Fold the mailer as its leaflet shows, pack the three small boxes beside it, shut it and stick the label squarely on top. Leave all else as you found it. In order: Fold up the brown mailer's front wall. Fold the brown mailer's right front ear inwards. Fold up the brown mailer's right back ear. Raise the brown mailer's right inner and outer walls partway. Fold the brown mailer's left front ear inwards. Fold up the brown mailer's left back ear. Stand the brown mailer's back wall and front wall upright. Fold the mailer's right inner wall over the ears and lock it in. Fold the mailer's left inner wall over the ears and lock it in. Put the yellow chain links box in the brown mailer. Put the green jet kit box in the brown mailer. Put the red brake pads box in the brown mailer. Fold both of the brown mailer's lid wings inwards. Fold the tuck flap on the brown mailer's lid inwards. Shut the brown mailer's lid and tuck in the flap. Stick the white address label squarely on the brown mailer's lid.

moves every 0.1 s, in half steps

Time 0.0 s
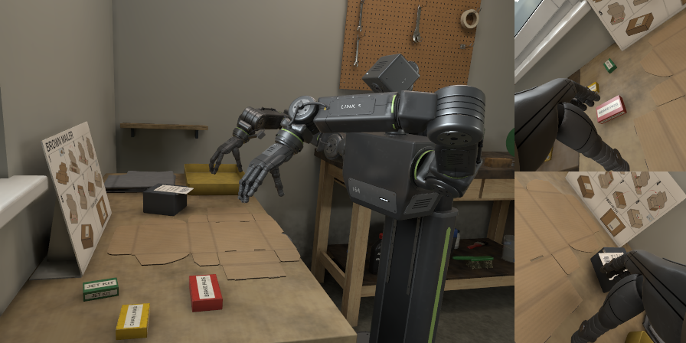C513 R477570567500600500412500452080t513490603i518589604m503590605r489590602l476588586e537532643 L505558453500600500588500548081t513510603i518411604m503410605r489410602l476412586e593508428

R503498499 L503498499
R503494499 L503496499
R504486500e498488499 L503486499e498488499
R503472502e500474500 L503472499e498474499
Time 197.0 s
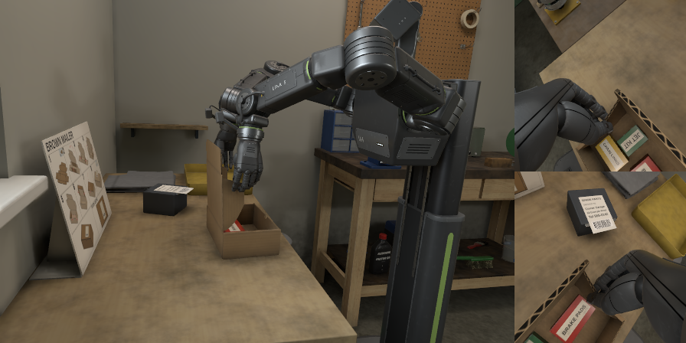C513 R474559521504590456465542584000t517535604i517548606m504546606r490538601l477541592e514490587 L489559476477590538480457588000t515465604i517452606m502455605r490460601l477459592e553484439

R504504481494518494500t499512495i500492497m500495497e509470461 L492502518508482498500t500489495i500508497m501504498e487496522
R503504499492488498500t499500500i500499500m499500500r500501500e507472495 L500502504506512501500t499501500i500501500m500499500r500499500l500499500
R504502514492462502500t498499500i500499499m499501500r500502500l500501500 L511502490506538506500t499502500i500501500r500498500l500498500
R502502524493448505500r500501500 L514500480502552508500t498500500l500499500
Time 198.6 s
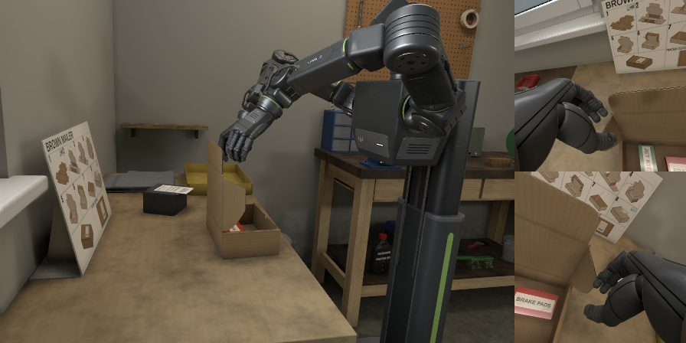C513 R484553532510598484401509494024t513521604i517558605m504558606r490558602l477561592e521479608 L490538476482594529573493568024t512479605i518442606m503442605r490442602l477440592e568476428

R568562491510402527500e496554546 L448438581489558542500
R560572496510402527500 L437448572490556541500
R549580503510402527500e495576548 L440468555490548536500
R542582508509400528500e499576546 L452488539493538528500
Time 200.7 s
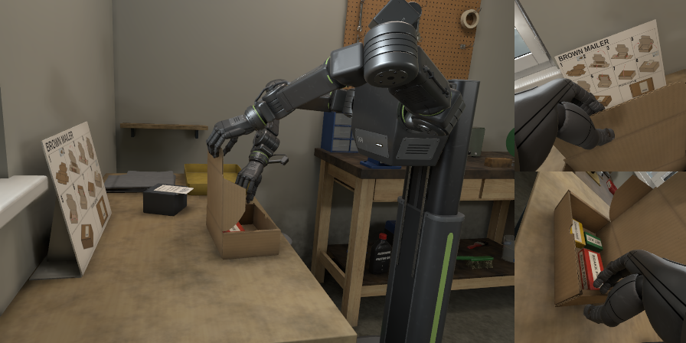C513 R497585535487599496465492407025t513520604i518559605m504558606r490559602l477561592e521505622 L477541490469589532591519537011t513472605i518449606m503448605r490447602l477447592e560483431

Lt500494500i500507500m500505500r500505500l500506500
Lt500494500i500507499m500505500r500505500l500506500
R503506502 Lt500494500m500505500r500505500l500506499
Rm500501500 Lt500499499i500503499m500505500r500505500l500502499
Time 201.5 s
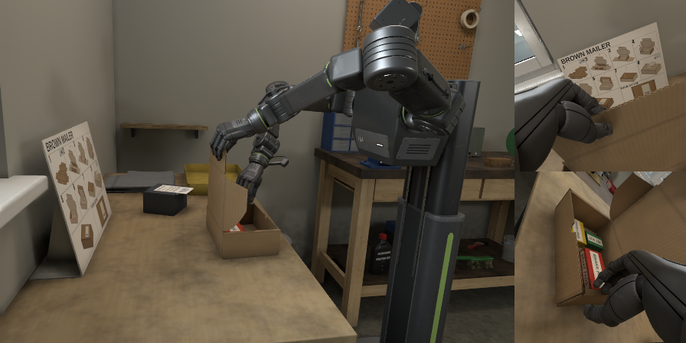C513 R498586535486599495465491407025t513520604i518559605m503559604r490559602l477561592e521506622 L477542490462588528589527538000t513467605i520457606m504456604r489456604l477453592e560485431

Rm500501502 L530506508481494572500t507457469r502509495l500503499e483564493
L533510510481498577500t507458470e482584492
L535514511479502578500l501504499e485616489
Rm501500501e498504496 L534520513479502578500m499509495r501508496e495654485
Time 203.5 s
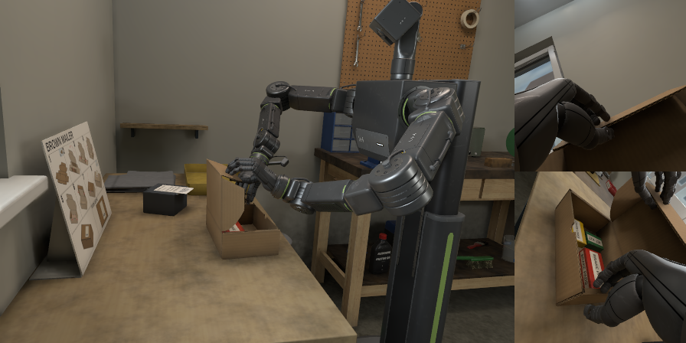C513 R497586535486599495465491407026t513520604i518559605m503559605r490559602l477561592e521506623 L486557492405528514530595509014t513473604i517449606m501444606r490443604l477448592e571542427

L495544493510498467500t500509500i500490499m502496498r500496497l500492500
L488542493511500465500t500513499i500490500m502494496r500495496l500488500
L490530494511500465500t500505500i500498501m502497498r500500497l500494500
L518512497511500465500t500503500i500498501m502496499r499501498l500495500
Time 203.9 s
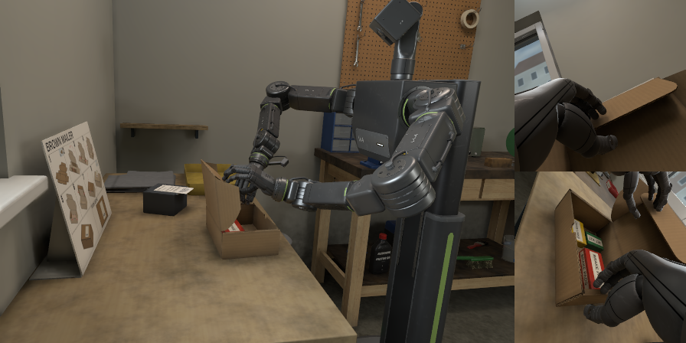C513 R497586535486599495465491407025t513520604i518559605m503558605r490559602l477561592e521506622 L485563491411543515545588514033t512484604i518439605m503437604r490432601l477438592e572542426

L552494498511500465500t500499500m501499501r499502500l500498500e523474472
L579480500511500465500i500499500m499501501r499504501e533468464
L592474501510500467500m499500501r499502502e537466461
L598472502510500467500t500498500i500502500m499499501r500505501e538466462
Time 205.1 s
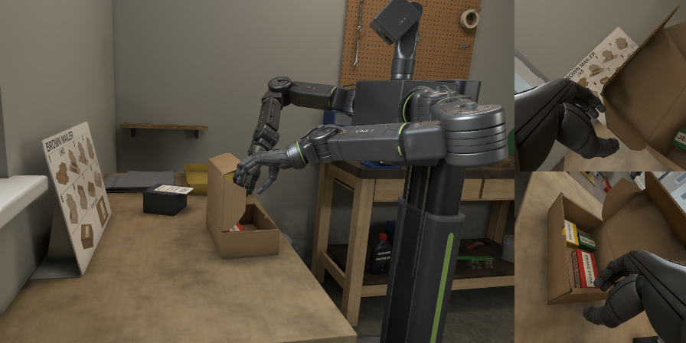C513 R495579538485599495462490408030t513518604i518561605m504562606r490561602l477563592e523501626 L496556466457590506589543487040t512487604i518434605m503434605r490434602l477432592e590513409

R397432576488526509500t500497500e542488559 L415524483467520469500
R384430548487528511500t500496500i500503500m500502499r500503500l500503500e517488522 L448520502477514480500
R378428510487528511500e491482483 L475512506487508490500
R388428462487528511500t500496500i500503500m500504500r500503500l499504500 L495506501
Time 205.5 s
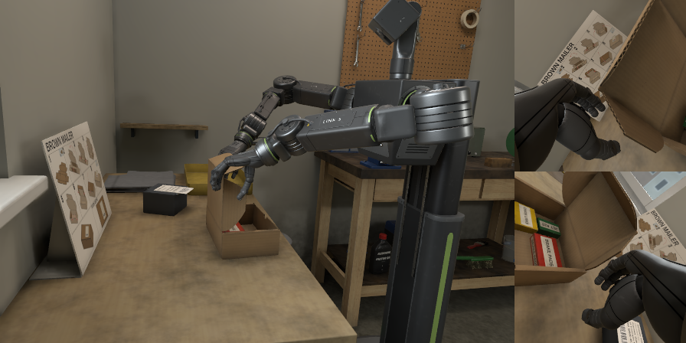C513 R478569547480598491450482415037t512514604i518564605m504564605r490565602l477566592e528499632 L486560463470595496592528473044t512489604i518432606m503432605r490432602l477430592e579508413

R403434424487528511500 L501502498
R430450410488524509500i500503500r500503500l500503500
R454470417490520508500
R476486442t500499500m500501500
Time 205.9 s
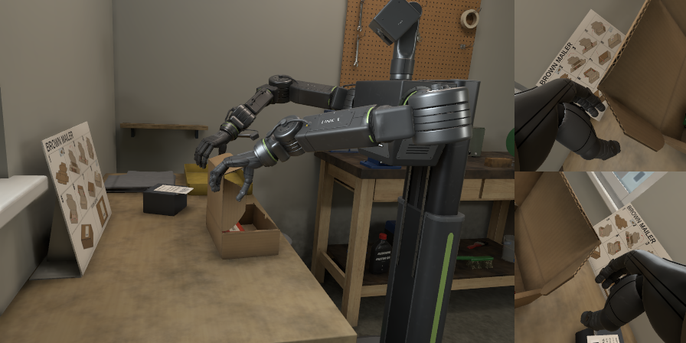C513 R465560536474596488441475424042t512512604i518567605m504567605r490568602l477570592e522500623 L485560463470595495592528473044t512489604i518432606m503432605r490432602l477430592e579508413

hold
hold
hold
hold
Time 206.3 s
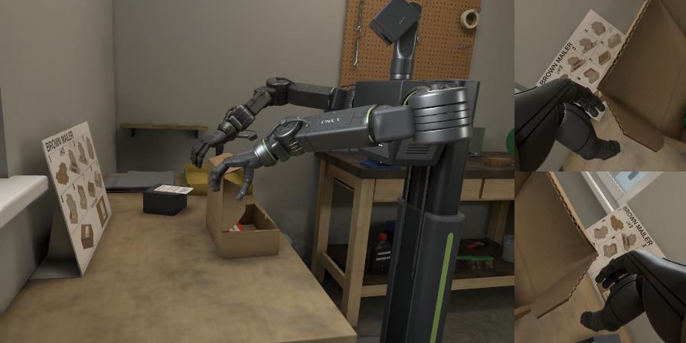C513 R463560532472595487439472426043t512511604i518568605m504568605r490568602l477570592e520501620 L486560463470595495592528473044t512489604i518432606m503432605r490432602l477430592e579508413

hold
hold
R512500488498500499500 L503502523504500498500
R520502477498498496500 L506504541508500498500
R531504467496498495500 L505504542
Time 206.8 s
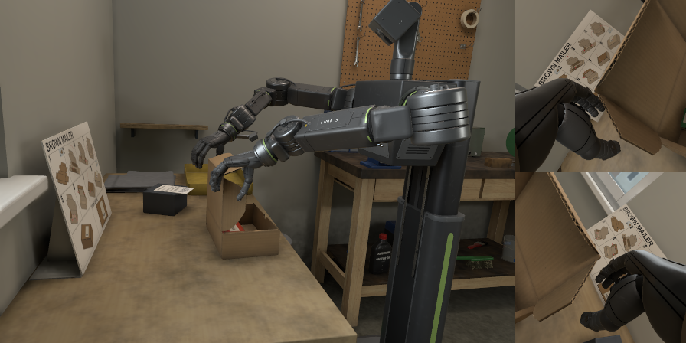C513 R464560530473595487439472426043t512511604i518568605m504568605r490568602l477570592e520502619 L486560465470595497592528473044t512489604i518432606m503432605r490432602l477430592e578508414

R533504464495500493500l500499500 L503502530506498497500t500499500l500501500
R533502464492512482500 L503500523513486489500
R528500468489524471500t500501500i500498500m500498500r500498500l500498500e488496472 L504496525522474483500r500502500l500502500
R521498475487532467500t501506500i500497500m500499500 L503496527527466481500t501491499i500504499m500502499r500506500l500506500
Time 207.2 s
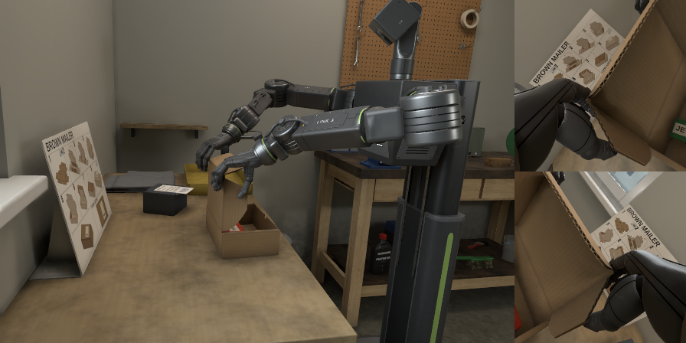C513 R469561525480597484434475429043t512511604i518567605m504567605r490568602l477569592e518503616 L486561470475597501595525480044t512489604i517432606m503432605r490432602l477431592e575509415

R513496482486534469500t502515498i500493499m500497500r500498500l500498500 L500496523531466483500t502481497i500510499m500505499r500502500l500502500
R511496485484534472500t503527494i500487498m500494499 L499496518529468487500t503469491i500516497m500509498e483498509
R512498488482530475500t503529491i500485497m500492498r500495500l500495500 L503496515529470489500t504472491i500515497m500508499r500503500l500503500e489502507
R523500497470522485500t502514496i500493499m500496499 L517502515533478503500t503485495i500511498m500507499r500505500
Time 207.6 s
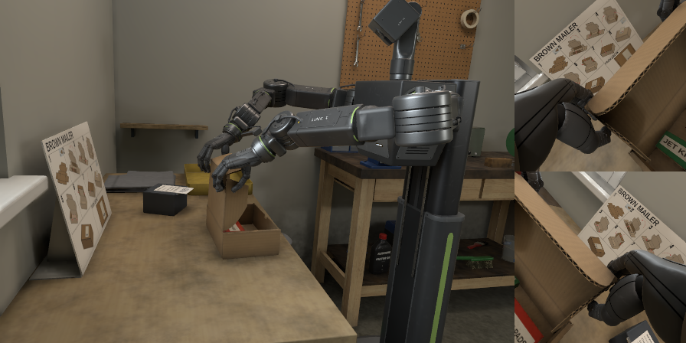C513 R471560522492598479419482444017t511530601i517558604m504561604r490565602l477566592e517503614 L486560473481597513598519500013t511467600i517443604m503440604r490435602l477434592e573509417

R535506507459512495500t502506499i500494499m500495500r500491500l499492500 L535506516538488518500t502497500i500506499m500504500r500510500l499509500
R552514514457504514500t502499501i500496500m500497501r500492500l499492500 L550514518527496537500t502501502i500504500m500502501r500508500l499508500
R561520519462498533500t503498502i500497500m500499501l500494500 L560520521513502549500t502504502i500502500m500500501r500506500
R565528520467496548500t503496501i500499500 L566528522499504557500t503504502i501500500m500499501
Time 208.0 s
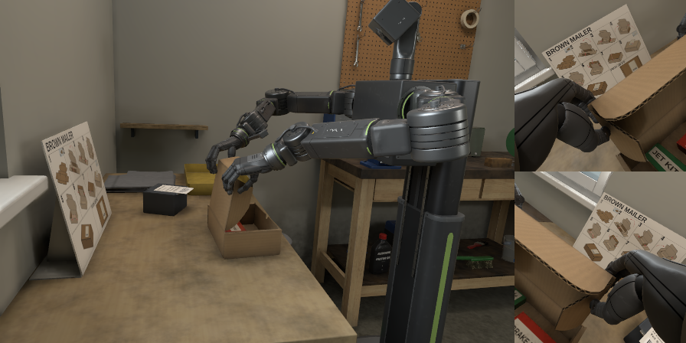C513 R475561523491592463416473453014t510530602i517557605m504557604r490556603l477558592e521514623 L490561475471592525596528509012t511469602i517444605m503444604r490445602l477443592e580516413

R563534519469494556500t503496501i500501500m500502500 L563534523493506563500t503505501i500498500
R555534516473496554500t503495501 L555536521492506558500t503505502m500498501
R547532514479496548500i500501500 L545534517491506551500i500501500m500501500r500502500l500502500
R540530512483496541500t503496501e552582521 L540530514491506543500m500501500
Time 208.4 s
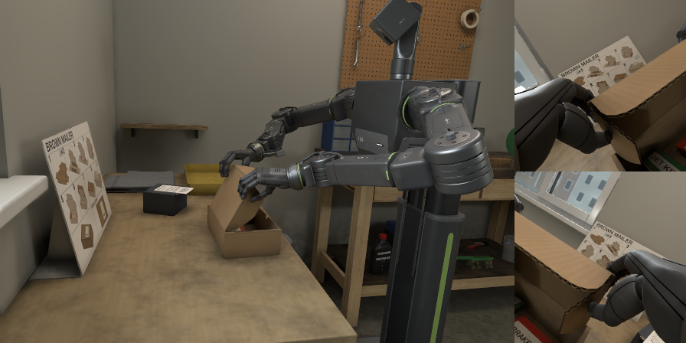C513 R484566525466579448430442458021t510525603i517559605m504559604r490555602l477556592e530532631 L498566478443579523581558505019t510474603i517442605m503443605r490447602l476445592e589528412

R536530510485496538500e548570517 L537530512493504540500m500501500
R532532509486496536500t502497501e547566511 L532532512492504537500t502502500
R530534508486496536500m500501501e547566507 L531534511492504537500i500501500e515542511
R527534509486496536500e547564502 L528536512492504537500
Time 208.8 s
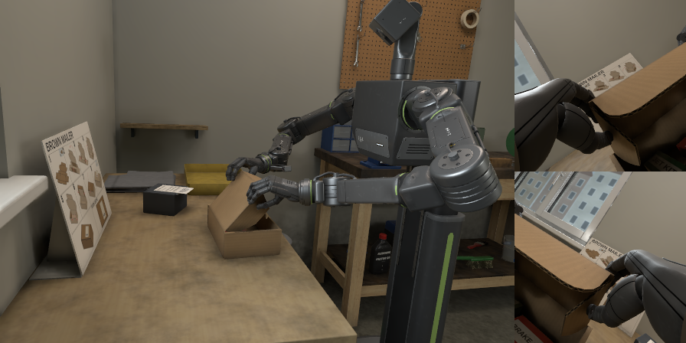C513 R488570527453567442443427462024t510522604i517559605m504559605r490555602l477556592e537542633 L503570479428567521568573502019t510475603i518442605m503444605r490448602l477446592e594535413

R526534506487496534500t502493501i500505501m500505501r500510500l500510500e542556499 L528530507491506534500t502502501m500499500
R520526505489496526500 L531502490494504526500t502505501i500498500m500497500r500496501l500496500
Rt503496501i500502501m500501500r500505500l500506500 L536468475496502511500i500499500r500494500l500494500
Rt503495501i500502500m500501500r500503499l500503500 L536434482504498481500t503510500i500493500m500492500r500490500l500489500
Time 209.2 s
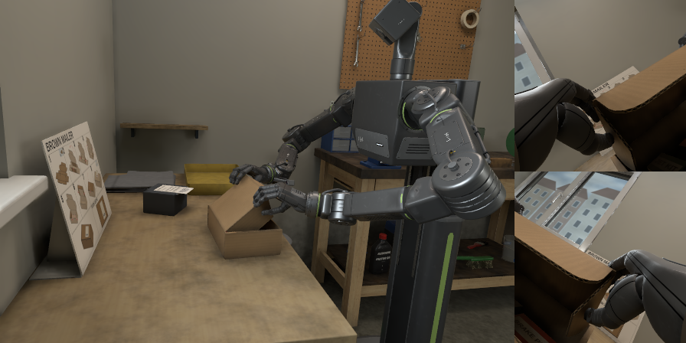C513 R490574527445556437455417466034t511517604i517564606m504564606r490563603l477565592e543549633 L507572478420556520557582498025t511479604i518441605m503441605r490445603l477443592e597537413

Rt503496500 L532412505509496452500t502504500i500498500m500498500r500494500l500494500
Rt503496500i501500499r500502500 L519420539515496427500t501507500i500494500m500494500r500491500l500492500
L504438568515496416500t500502500i500498500m500498500r500496500l500497500
R502500501t503498500 L488466583516498410500t500507500i500493500m500493500r500492500l500492500e384454520
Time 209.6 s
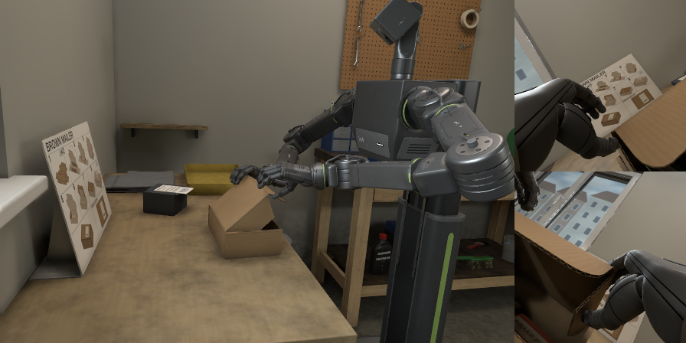C513 R491574527445555437456417466039t512513605i518566605m504564606r490565602l477566592e543549633 L510560480438575522578563505038t513486604i518435605m503435605r490435602l477433592e596527410

Ri500498500 L477488586515498407500t500502500i500498500m500498500r500498500l500497500e361456535
Rt503499500 L466504582515498407500t505505500i500494500m500494500r500493500l500494499e355456549
Rt503500500i500497500 L459514573515496411500t507500501i500497500m500497500r500497500l500498500e363460559
Rt503501500 L465518560515494423500t514503502i500493500m500493500r500493500l500494499
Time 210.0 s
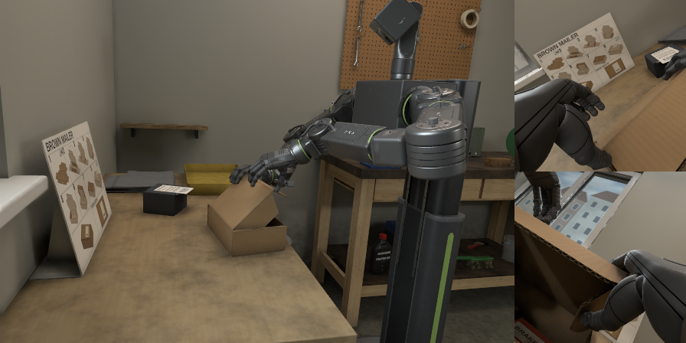C513 R491574528445555437456417466041t512511604i518566605m504564606r490565602l477566592e543549633 L506561491479594528598519509054t495496602i518430605m503430605r490429602l477427592e577521415

Rt504502500i500496500 L472518544512494440500t521501503
Rt504503500 L484516528509494461500t525499503
Rt503504500 Lt504499500i500499500
Ri500495499 Lt497499500
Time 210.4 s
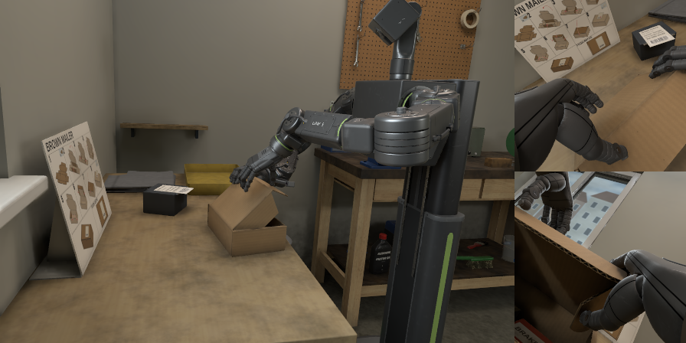C513 R491574528445554437456417466041t513512604i518566605m504565606r490565602l477566592e543549633 L503563497504595532599492512060t518497605i518425605m503425605r490425602l477423591e566519421

Rt502504500 L501500498t495499500
Ri500494499
Rt501504500
Rm499500499
Rt501504500i500493500
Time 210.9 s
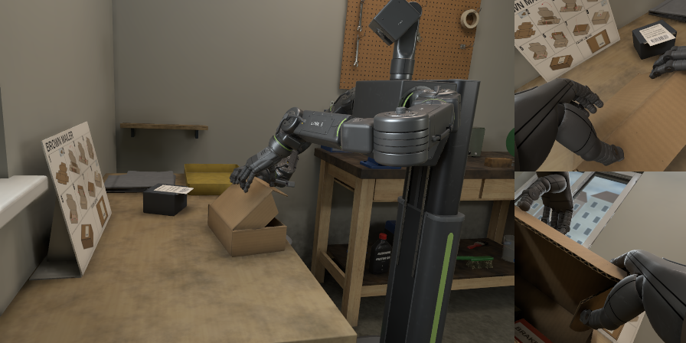C513 R491574528445555437456417466039t514513605i518566605m503565605r490565602l477566592e543549633 L503563497504594533599491512059t513497605i518425605m503425605r490425602l477423591e566519421

hold
Rt501504500i499493500 L502500497
Rt500505500i499492500
hold
Ri500492499
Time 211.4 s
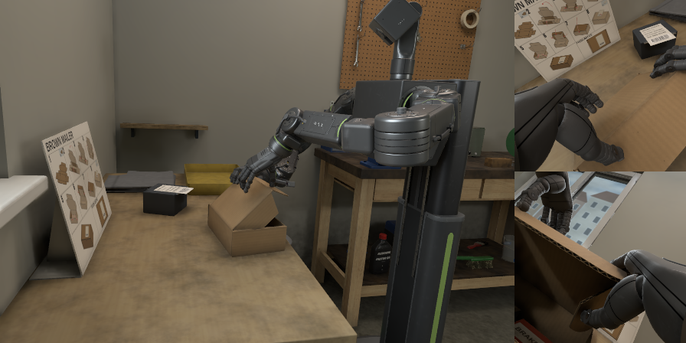C513 R491574528445555437456417466039t513514605i517566606m503565605r490565602l477566592e543549633 L503563497504594533599491512059t513497605i518425605m503425605r490425602l477423591e566519421

Ri500492499m501500501
hold
hold
Ri500492499 L514508508500496507500t500497500i500502500m500501500r500502500l500502501
Rt500504499 L525514517500492516500t500487500i500507500m500504500r500504500l500503501
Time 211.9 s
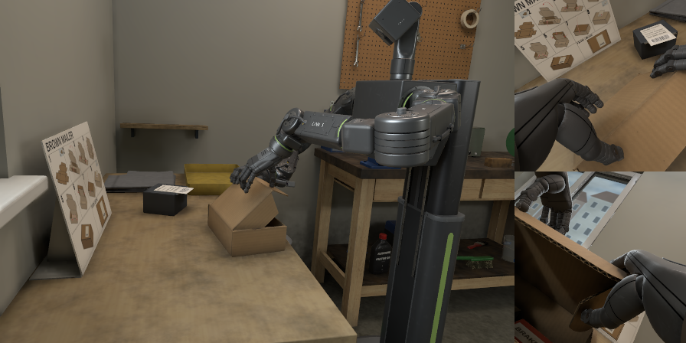C513 R491574528445555437456417466038t513514605i518565606m504565606r490565602l477566592e543549633 L504564497503594533599493513057t513496605i518426605m503425605r490426602l477424591e567519421

Ri500491498 L535522523499488522500t500497500i500504500
R500498500t501502500i500494499m500502500r500502500l500503500 L536526526499488525500t500486499i500507500m500504500r500503500l500503500
R496490514t501500500i500495499m500503500r500503500 L528528519501492531500t501473495i500513499m500508499
R493482531t502500500i499496499 L521526512501498538500t502469493i499516498m500509499r500502500l500502500
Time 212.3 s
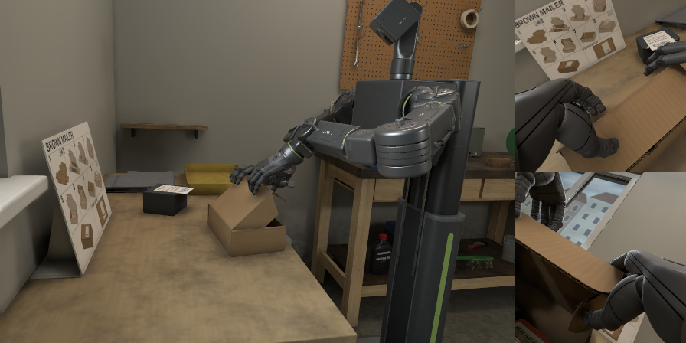C513 R491574528445554436457416466039t512513604i518563605m504567606r490567602l477569592e544549633 L508567501488594532598506518034t514480603i518436605m503432605r490429602l477428592e568524421

R490474545t502500499i499497499 L513522505501502542500t500505500i500497500m500501500
R489470554501504498500t502502500i500502501m500499500r500499500l500499500 L511520504500506544500t498514502i500495501m500501501r500504500l500503500
R487470566503520499500t502503500i500504501 L511520502499510546500t498518503i500494501
R479474576505538496500t501504500i500502500m500497499r500497500 L509524501499514548500t498509501i501500500m500503501r500504500l500504500e545542491
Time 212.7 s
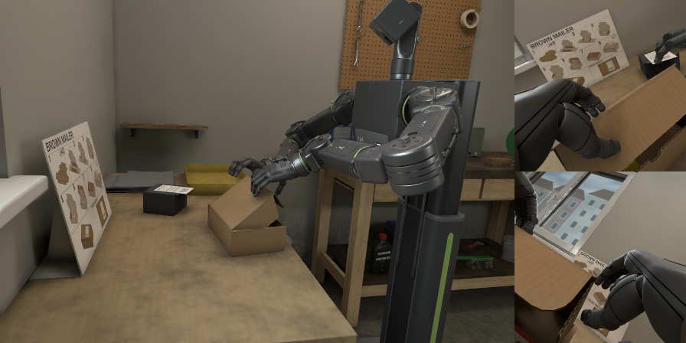C513 R489570537442555440454417468038t514514604i517564605m504566606r490567602l477568592e546544639 L509570501468589532595528515045t513490605i518432606m503433606r490433602l477431592e573531420

R464488574507554495500t500504500i500498500r500497500l500497500 L510526499497516552500t500492499i500504499m500500499r500504500e547542491
R444504567509562493500t500511498i500493499m500497499r500496500l500495500 L510530499497516552500t500487498i500505499m500501499r500505500l500505500
R429522554510566494500t499500500i501500500m500499500l500498500e480524467 L513538501497516549500
R419532543510568494500t500512498i500494499m500496500r500496500l500496500e469536447 L519548504499514541500t499492499i500503500m500502500r500502499
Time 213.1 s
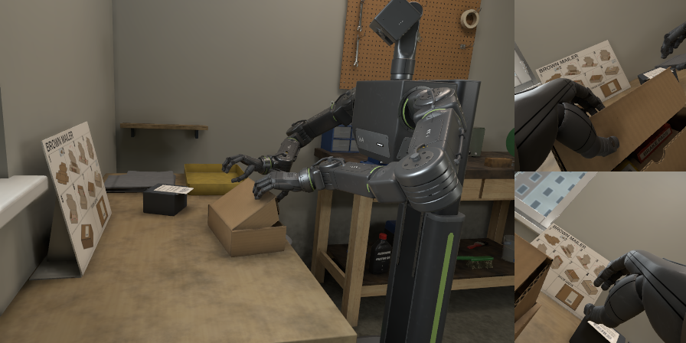C513 R480570548429559462444420481029t513520604i518561605m504564605r490563602l477565592e546544640 L509573501449578535585552507037t514484604i518435605m503434605r490436602l477436592e580537419

R415540531510568494500t499498501i500500501m500499500l500500499 L523550509499510522500m500502500r500502499
R411544525510568494500t499500501i500497501m500496501r500496500l500497499 L521548508499506502500i500504500m500502500l500501500
R411548517510568494500m500496500l499497500e471568399 L517534507499500478500t499494500m500502500r500501500l500502500
R413550514510566494500t500500501i500498500r500497500l499496500e481578389 L510520506499496462500t499494500m500502500
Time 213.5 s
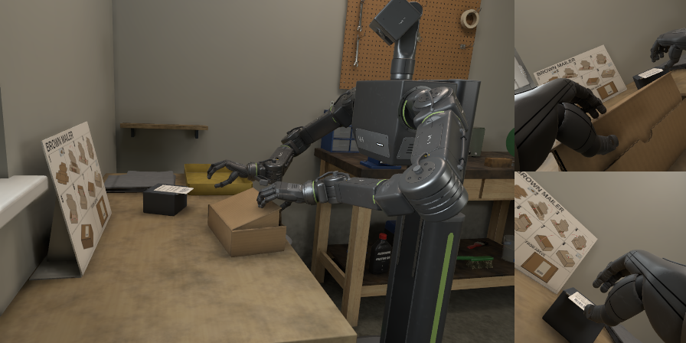C513 R466577553422562491438422498025t512521604i518558606m504559605r490559602l477561592e541551629 L512580502448578535584554505033t513483604i518438605m503435605r490436602l477438592e583542420

R428544509509558493500t501507499i500495499l500497500e494576392 L508508507500492453500t499493499m500502500l500502500
R445538507506546494500t501516496i500491498m500497499e502564406 L506504506500492449500t500496499m500502500r500501500
R467526504505530496500t500499500i500501500m500498500e505542436 L506500506498492448500t500501500m500501500l500499500
Ri500503501 L506500506499492446500m500501500l500499500
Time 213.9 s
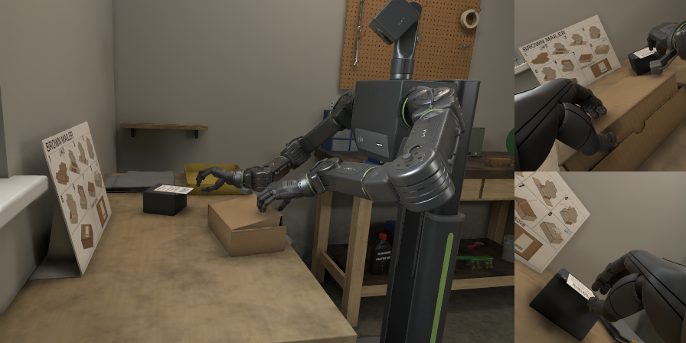C513 R457583554425565512436424510014t513528603i518554605m504556605r490557602l477559591e541561615 L513581503469589533595530509030t513480604i518439605m503436605r490435602l477438592e577537420

L506498506499492446500t500504501i500498500m500499500r500501500l500498500
L504500505499492446500t500502500i500499500m500500499l500501500
Rt500499500 L501506505498494448500t500502500i500499500m500499500r500501500l500499500
L500514504497498450500t500502500i500498500m500498500r500500499l500498500
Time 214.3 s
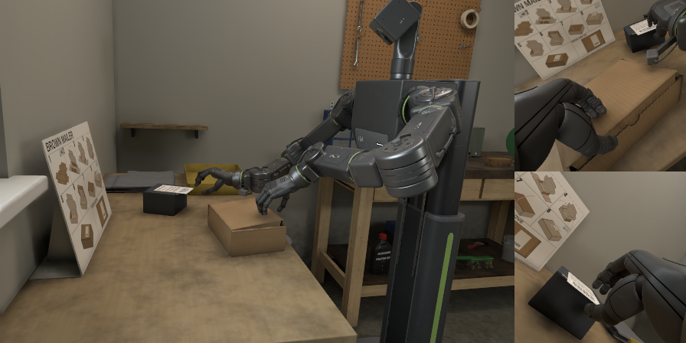C513 R457583555425564513436424510021t513522604i518556606m504556605r490557602l477559591e541562613 L514582503493594532599503513033t513483604i518438605m503435605r490434602l477437592e570532422

L498520503497500450500m500499500l500498500e456470520
L499522502498500452500m500501500e459474522
L501516503498500464500m500502500
L502506501t501503500i500498500m500499500r500499501l500498500
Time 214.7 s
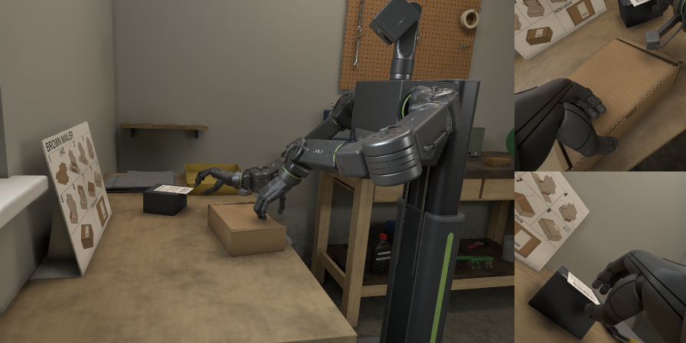C513 R457583555425564513436424510021t513522604i518556606m504556605r490557602l477559591e541562613 L514584503515594530597481513035t513484605i518436605m503435605r490434601l477436592e564528425

L508496498497504494500i500497500r499498501l500497500
L514488496496508507500i500499500l500498500
L517482491493510512500t500505500i500496500m500496500r499495501l500494500
L516476489493510517500t499503500i500498500m500498500r499497501l500496500
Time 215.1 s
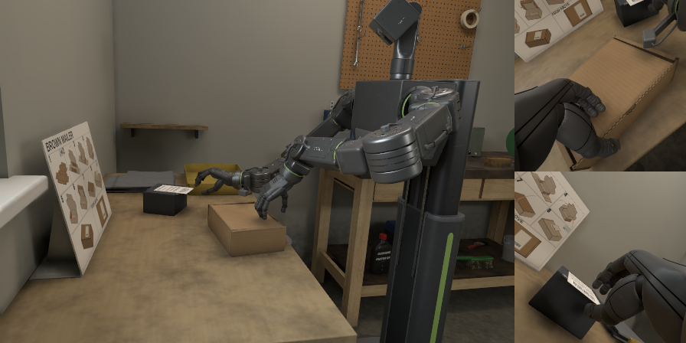C513 R457583554425564513436424510021t513522604i518556606m504556605r490557602l477559591e541562613 L515583503514595527598483510043t514488605i518433605m503432605r489430602l477430592e564527425

L515474486492512518500t499507500i500494500m500494500r500494500l500494500
L514474485492512518500t499502500i500498500m500498500r501500500l500498500
L512474484490512517500t500507500i500493500m500494500r500495500l500497500
L511476481490512517500t500502500i500498500m500499500r500500501
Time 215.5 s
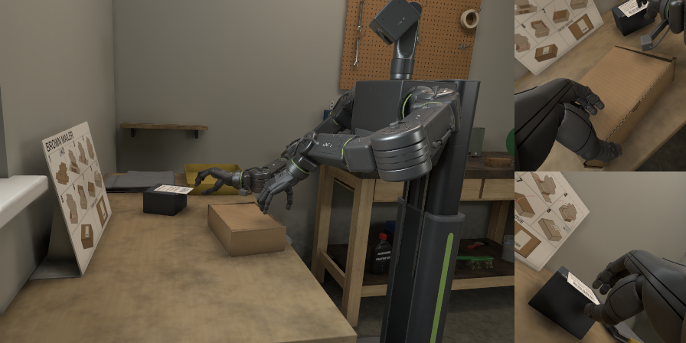C513 R457583554425564513436424510021t513522604i518556606m504556605r490557602l477559591e541562613 L517579500506597522600493504054t513494605i518427605m503427605r490426602l477426592e567525422

L510480476490512517500t500507500i500493500m500494500r500494500l500494498
L507482472492512518500t500503500i500498500m500498500r500499500l500497499
L505486468492512518500t500507500i500493500m500493500r500493499l500494497
L501490466490512517500t500503500i500498500m500497500r500498500l499497499
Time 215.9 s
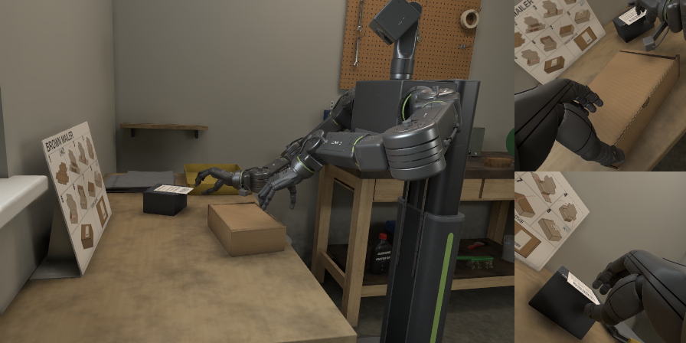C513 R457583554425564513436424510021t513522604i518556606m504556605r490557602l477559591e541562613 L517576496498598517600502498065t513500605i518421605m503422605r489421602l477422590e572523419

L497496466490512517500t500507500i500493500m500493500r500493500l499494497
L493500464490512517500t500503500i500497500m500497500r500497500l499496498
L492504463492512518500t500506499i500494499m500493500r500493500l500494497
L492506465492510518500e531494483
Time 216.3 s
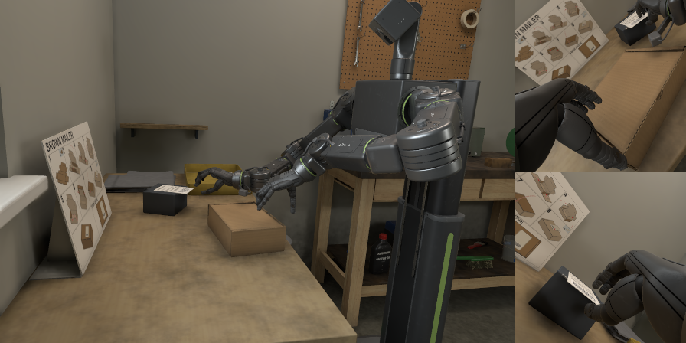C513 R457583554425564513436424510021t513522604i518556606m504556605r490557602l477559591e541562613 L516576490490599513599511491077t513505604i518416605m503416605r489415602l477418589e577523416

L495506474i500497500
R502498501 L496502486495504509500
L500500496
hold
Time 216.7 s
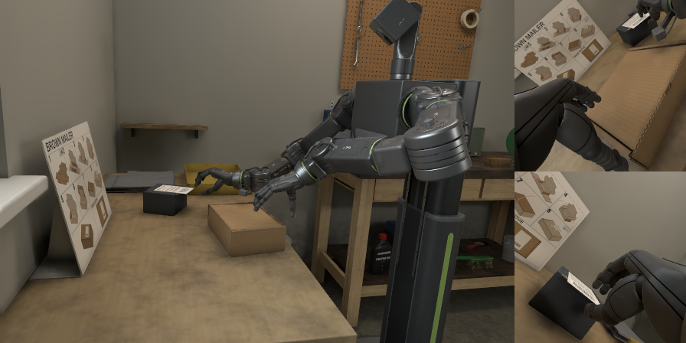C513 R457583554425564513436424510021t513522604i518556606m504556605r490557602l477559591e541562613 L515577487486598510598516488081t513507604i518414605m503413605r489413602l477415587e580522414

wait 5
L501498503
hold
hold
hold
R489504503t500501500r500499500l500499500e503506490
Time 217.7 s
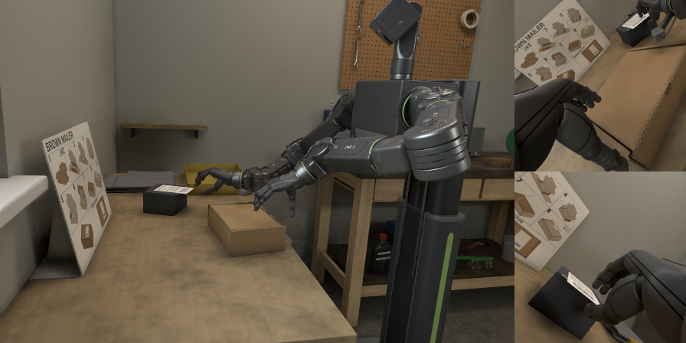C513 R457583554425564513436424510021t513522604i518556606m504556605r490557602l477559591e541562613 L515577487486598510598516488081t513507604i518414605m503413605r489413602l477415587e580522414

R475510506i500499499m500499500l500498500e506512482
R463514508t500504499i500496499r500499500
R458514508t500501500i500498500r500498500
R457510510t500503500i500499500r500499500
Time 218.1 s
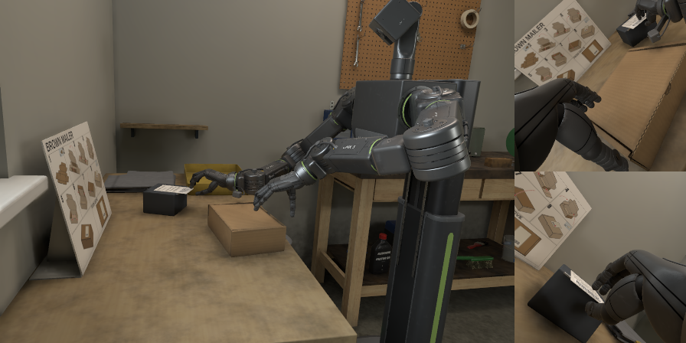C513 R451585555425564513436424510017t513524604i518554605m504555605r490555602l477557591e541564611 L515577487486598510598516488081t513507604i518414605m503413605r489413602l477415587e580522414

R458506508t501506499i500497499m500499500r500494500l500495500
R468504507t500503500i500495500m500496500
Rt500503500i500496500r500494500l500495500
Ri500497501m500496501r500494500l500495500
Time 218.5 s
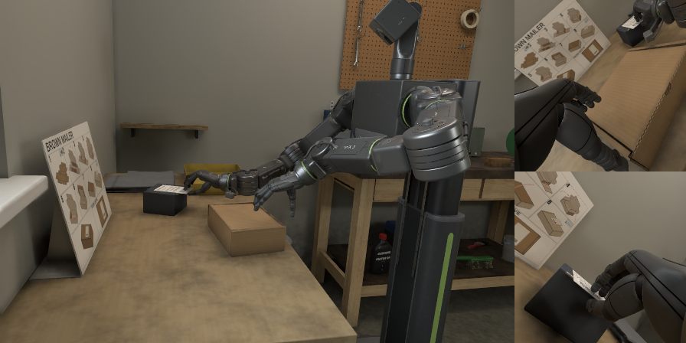C513 R446586556425564513436424510009t513528604i518549605m504552605r490549602l477552592e539563608 L515577487486598510598516488081t513507604i518414605m503413605r489413602l477415587e580522414

Rt500502500i500496500m500496500r500494500l500496500
Rt500503500i500495500m500495500r500494500l500495500
Ri500494500m500495500l500495500
Rt500504500i500499500m500495500r500499499 L502500501
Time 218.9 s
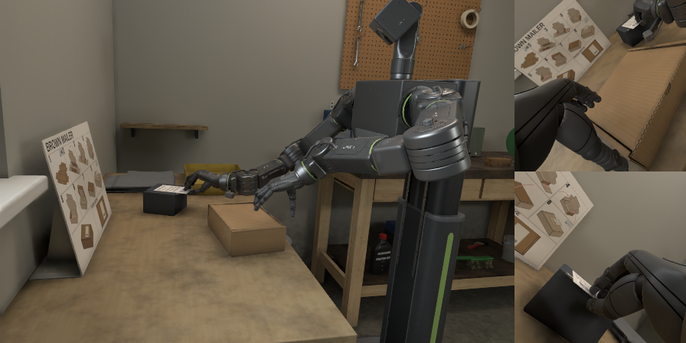C513 R446586556425564513436423510005t513529605i518546606m504547606r489544603l477546592e539563608 L515577487486598510598516488081t513507604i518414605m503413605r489413602l477415587e580522414

Rt499500500r500499499l500497500
Rt500505498i499495498m500499499r500498499l500496500
Rt501508497i499493498m500498498r500499500
hold
